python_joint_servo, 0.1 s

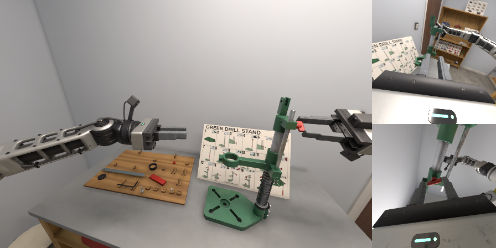R joints 102 42 -106 57 11 81 60, 549 -149 387, -8 100 -1, -88 -8 -48, 42. L joints 57 84 -50 123 -16 29 -71, 417 167 368, 41 -91 -3, -91 -41 0, 20. Torso joints 418. Base. Head 22 20. Camera 126 35 512, 87 36 -34, 38 -92 0
right.servo_j([1.776, 0.729, -1.843, 0.993, 0.194, 1.410, 1.048])
right.gripper.move(0.042)
left.servo_j([0.995, 1.474, -0.878, 2.155, -0.281, 0.506, -1.245])
left.gripper.move(0.020)
torso.move(0.418)
base.move(0.000, 0.000, 0.000)
head.move(0.391, 0.351)

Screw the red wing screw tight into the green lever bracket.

right.servo_j([1.736, 0.733, -1.764, 0.988, 0.139, 1.412, 0.609])
left.servo_j([0.994, 1.474, -0.878, 2.155, -0.280, 0.505, -1.247])
